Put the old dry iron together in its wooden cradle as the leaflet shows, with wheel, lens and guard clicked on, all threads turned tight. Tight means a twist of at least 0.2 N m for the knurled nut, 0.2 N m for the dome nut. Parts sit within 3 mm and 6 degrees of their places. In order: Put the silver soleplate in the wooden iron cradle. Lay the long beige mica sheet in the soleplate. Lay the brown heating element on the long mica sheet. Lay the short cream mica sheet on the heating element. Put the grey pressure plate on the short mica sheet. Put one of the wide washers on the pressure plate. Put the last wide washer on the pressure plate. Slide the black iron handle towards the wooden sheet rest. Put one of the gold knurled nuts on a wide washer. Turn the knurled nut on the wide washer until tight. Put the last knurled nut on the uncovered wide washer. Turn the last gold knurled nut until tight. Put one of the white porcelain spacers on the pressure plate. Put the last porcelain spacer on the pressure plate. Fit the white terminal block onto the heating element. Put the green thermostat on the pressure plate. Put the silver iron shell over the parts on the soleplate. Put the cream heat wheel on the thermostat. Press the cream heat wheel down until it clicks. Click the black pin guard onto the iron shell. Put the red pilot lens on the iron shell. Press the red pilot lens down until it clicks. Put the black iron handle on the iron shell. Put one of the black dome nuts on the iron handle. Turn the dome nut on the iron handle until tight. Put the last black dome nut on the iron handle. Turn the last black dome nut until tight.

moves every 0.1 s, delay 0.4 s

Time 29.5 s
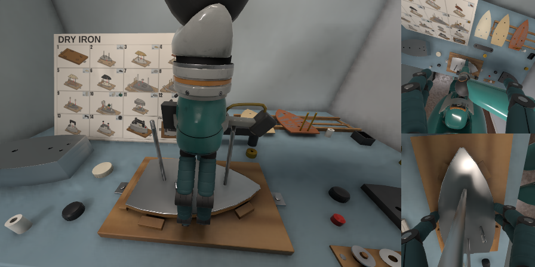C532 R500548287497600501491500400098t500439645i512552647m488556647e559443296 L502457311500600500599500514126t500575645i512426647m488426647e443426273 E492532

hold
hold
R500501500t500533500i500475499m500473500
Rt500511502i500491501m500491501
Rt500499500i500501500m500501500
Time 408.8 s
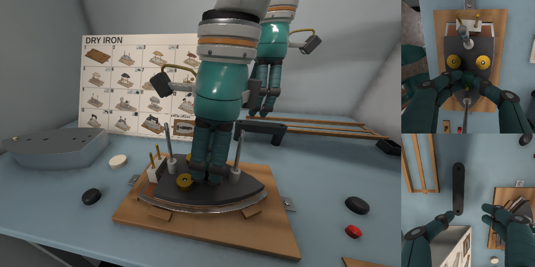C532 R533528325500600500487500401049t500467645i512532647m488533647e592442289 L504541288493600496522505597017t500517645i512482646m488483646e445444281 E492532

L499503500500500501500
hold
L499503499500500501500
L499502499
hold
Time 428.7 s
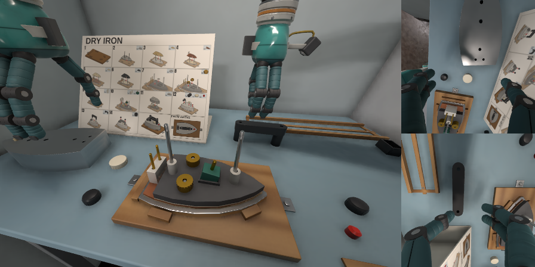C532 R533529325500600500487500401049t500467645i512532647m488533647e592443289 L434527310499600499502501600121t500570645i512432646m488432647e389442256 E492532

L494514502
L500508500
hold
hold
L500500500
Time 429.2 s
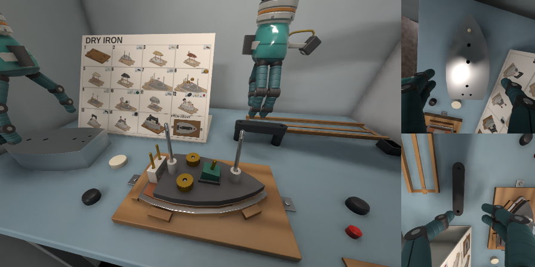C532 R533528325500600500487500401049t500467645i512532647m488533647e592442289 L416535316500600500498500600121t500570645i512432646m488432647e386446255 E492532

L500501500
L500508499
L500516499500499500500
L500522498
L500523499500499500500
L501519499
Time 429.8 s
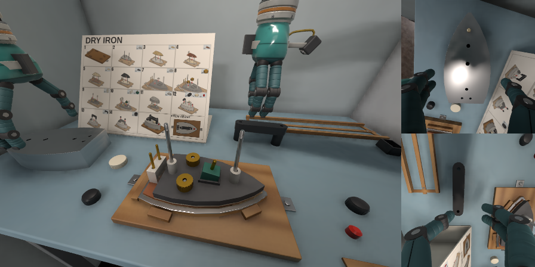C532 R533528325500600500487500401049t500467645i512532647m488533647e592442289 L416537316500600500498500600121t500570645i512432646m488432647e386447255 E492532

L501512500
L500505500
hold
L500500500
hold
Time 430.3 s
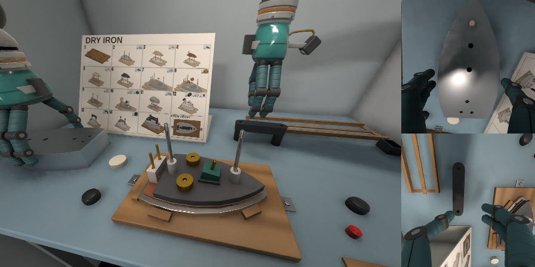C532 R533528325500600500487500401049t500467645i512532647m488533647e592442289 L417547315500600500496500600121t500570645i512432646m488432647e386452258 E492532

Lt500495500i500505500m500504500
Lt500487500i500512500m500512500
Li500512500m500512500
Lt500491500i500512500m500512500
Lt500501502i500502501m500503501
Lt500490503i500508502m500508502
Lt500479503i500514502m500514502
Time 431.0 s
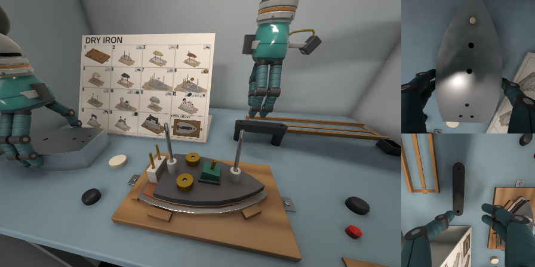C532 R533528325500600500487500401049t500467645i512532647m488533647e592443289 L416548315500600500496500600105t500562645i512441646m488439646e386453258 E492532

Lt500476502i500516501m500517502
Lt500475501i500519501m500520501
Lm500521501
hold
hold
L500496500
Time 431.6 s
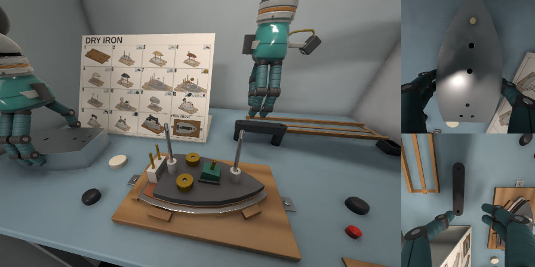C532 R533528325500600500487500401049t500467645i512532647m488533647e592443289 L416548315500600500496500600102t500561646i512442647m488441647e386453258 E492532

L500489500
L502478500
L505471498500503500500
L512471496500512500500
L519475495500520500500
L523479494500525500500
L525483492500527500500e505489501
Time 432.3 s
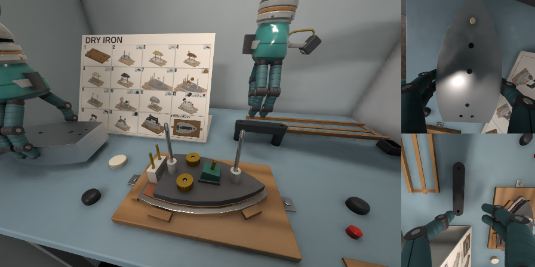C532 R533528325500600500487500401049t500467645i512532647m488533647e592442289 L417540315500600500498500600102t500561646i512442647m488441647e385449256 E492532

L526486492500528500500e506491503
L525488492499528500500e506494504
L524488493499528500500e506494504
L524487494500528499500
L524488493500528499500
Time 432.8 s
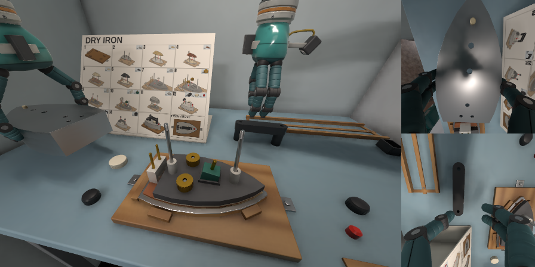C532 R533528325500600500487500401049t500467645i512532647m488533647e592443289 L430529311500600500543500590102t500561646i512442647m488441647e387443255 E492532

L523489492500528500500
L523489493500528500500
L522489494500528500500
L522489494500529500500
L522489493500529499500e510494506
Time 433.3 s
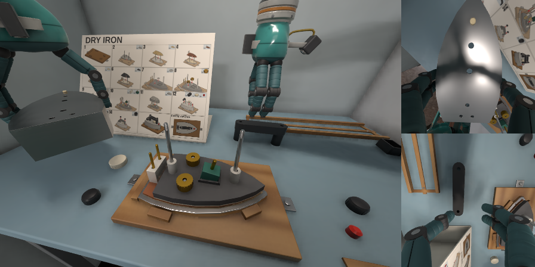C532 R533528325500600500487500401049t500467645i512532647m488533647e592442289 L443523307500600500584500555102t500561646i512442647m488441647e391440258 E492532

L522489493500529499500
L522488494500529500500
L522489493500529500500
L522489493500528500500
L522489493500528500500
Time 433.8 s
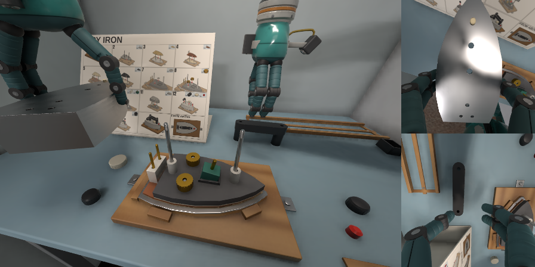C532 R533528325500600500487500401049t500467645i512532647m488533647e592442289 L455517303501600500600499503102t500561646i512442647m488441647e396438261 E492532

L522489494500529500500
L522489494500529500500e513496507
L522489494500528500500e514495507
L523488493499528499500e515496507
L523489493499528500500
